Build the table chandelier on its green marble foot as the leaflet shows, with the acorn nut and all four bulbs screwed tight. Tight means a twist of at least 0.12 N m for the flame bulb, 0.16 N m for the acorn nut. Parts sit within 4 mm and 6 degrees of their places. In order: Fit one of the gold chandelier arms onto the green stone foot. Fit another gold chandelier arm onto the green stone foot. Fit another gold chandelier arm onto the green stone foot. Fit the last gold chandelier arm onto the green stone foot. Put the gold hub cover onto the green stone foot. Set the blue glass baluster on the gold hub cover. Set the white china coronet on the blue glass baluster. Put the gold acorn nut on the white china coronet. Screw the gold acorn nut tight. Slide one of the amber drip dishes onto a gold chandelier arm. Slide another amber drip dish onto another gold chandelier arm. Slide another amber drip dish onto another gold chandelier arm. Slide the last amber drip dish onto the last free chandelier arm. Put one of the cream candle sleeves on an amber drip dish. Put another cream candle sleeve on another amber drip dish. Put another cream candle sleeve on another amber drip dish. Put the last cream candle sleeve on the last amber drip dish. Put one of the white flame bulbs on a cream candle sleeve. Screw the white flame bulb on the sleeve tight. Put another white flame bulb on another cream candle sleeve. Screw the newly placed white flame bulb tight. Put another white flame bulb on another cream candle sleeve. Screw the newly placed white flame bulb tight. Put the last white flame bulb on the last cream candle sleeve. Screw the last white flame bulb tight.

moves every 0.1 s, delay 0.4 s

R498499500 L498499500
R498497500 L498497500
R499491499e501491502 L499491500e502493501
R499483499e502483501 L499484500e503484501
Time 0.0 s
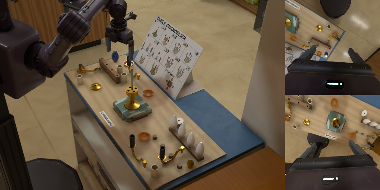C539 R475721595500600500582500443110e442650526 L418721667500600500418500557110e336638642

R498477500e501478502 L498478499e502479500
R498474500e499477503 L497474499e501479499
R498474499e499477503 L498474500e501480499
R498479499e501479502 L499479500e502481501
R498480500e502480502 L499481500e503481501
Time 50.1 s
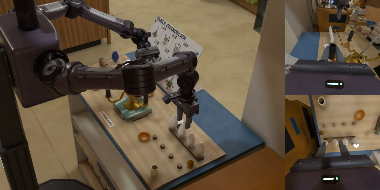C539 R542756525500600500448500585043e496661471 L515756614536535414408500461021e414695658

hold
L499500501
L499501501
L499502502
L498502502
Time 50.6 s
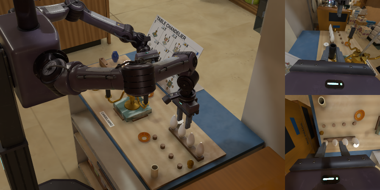C539 R542756525500600500448500585043e496661471 L515760614537534414408500461021e415698657

L498502502
hold
hold
L498499500500500500500
hold
hold
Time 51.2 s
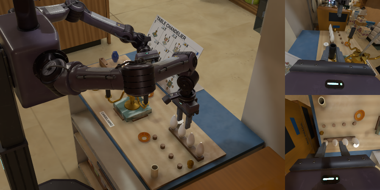C539 R542756525500600500448500585043e496661471 L515761614536534413408499461021e415698656

hold
L498499500500500500522
hold
hold
hold
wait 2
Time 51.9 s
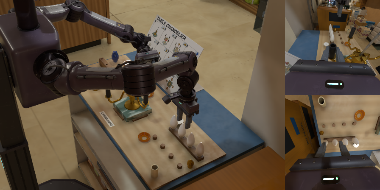C539 R542756525500600500448500585043e496661471 L515761614536534413408499461021e415698656

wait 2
L495496510501500499534
L490493521502501498500
L486489530
L483487535500499500500
L478486540501497501500
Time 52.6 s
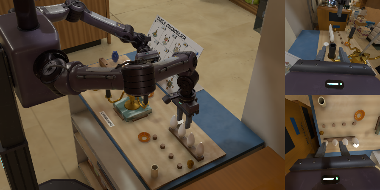C539 R542756525500600500448500585043e496661471 L515761614536534413408499461043e415698656

L470488541504495502500
L460494536506492503500
L451502530508489504500
L446510523511485507500
L445515516513482509500e438484510
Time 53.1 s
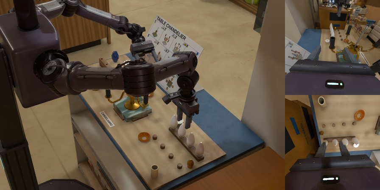C539 R542756525500600500448500585043e496661471 L507756631538536415409500459077e407693662

L445520510514480511500e437496503
L445524507515478514500e439505498
L445526504514477515500e446505493
L445528502512478515500e456506490
L448530499509482514500e466508490
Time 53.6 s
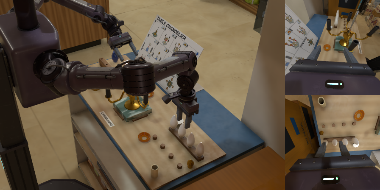C539 R542756525500600500448500585043e496661471 L481758646552555435422500438077e376680671

L449535497507485512500
L455537495505488509500
L464537494504491507500
L478531495502495505500
L491522496501497503500
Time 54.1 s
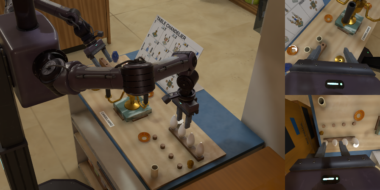C539 R542756525500600500448500585043e497661471 L451773648553580473453501412077e346684667

L498512498
hold
hold
hold
hold
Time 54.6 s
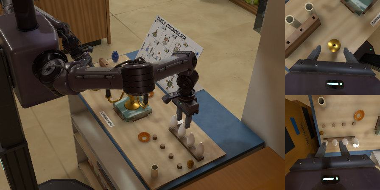C539 R542756525500600500448500585043e497662471 L435791645546588486467502405077e342686665

hold
hold
L500499499
hold
hold
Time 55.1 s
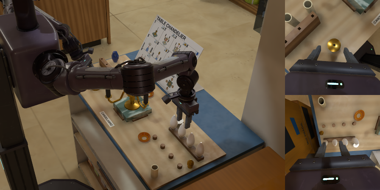C539 R542756525500600500448500585043e497662471 L435792645545588486468502405077e343686665

hold
L502506495499500500500
L505512491499500501500e517506505
L507514492e518508506
L507514495e517508505
L506512498
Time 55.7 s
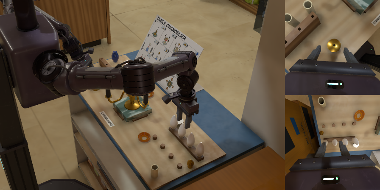C539 R542756525500600500448500585043e497662471 L435792645546588486468502405077e343686665

L504509497
L502505498
hold
hold
hold
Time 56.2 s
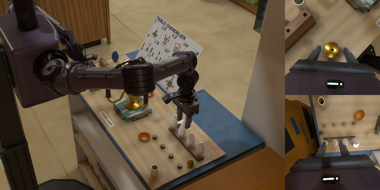C539 R542756525500600500448500585043e497661471 L439800642545588485467500405077e351690668

L499500500500500500460
L499499500500500500460
L499499500500500500460
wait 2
L499500499500500500460
L499500499500500500490
L499500499500500500490
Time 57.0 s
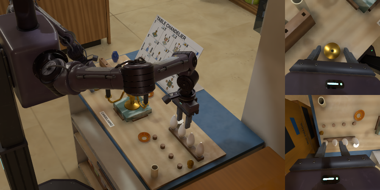C539 R542756525500600500448500585043e497661471 L440801642544588485467500405071e353691668

L499500499500500500490
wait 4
L499500500500500500510
L499500500500500500508
hold
hold
hold
L500499499
L500499499500496500500
L500499500500490500500
